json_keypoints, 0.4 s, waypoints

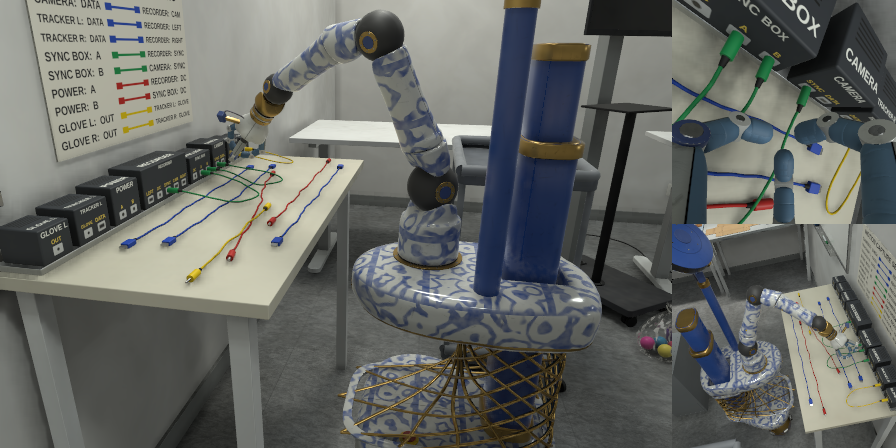R 599 -187 869, 61 -29 -74, -6 -94 33, 22, tips 0 -19 133, 16 9 132, -16 9 133. Base. Camera 74 1070 1156, 18 -92 -35, -98 -19 1
{"arm": {"points": [526.1, -151.5, 957.7, 599.9, -167.1, 862.2, 597.4, -206.6, 875.8], "thumb": [0.0, -19.1, 132.7], "index": [16.2, 9.2, 132.3], "middle": [-16.5, 9.4, 132.9]}, "base": [0.0, 0.0, 0.000]}

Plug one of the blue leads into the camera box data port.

{"arm": {"points": [548.3, -162.6, 953.1, 602.1, -208.4, 853.8, 581.0, -242.3, 866.9], "thumb": [0.0, -19.1, 132.8], "index": [15.5, 9.1, 132.8], "middle": [-17.1, 9.9, 132.9]}, "base": [0.1, 0.0, 0.000]}
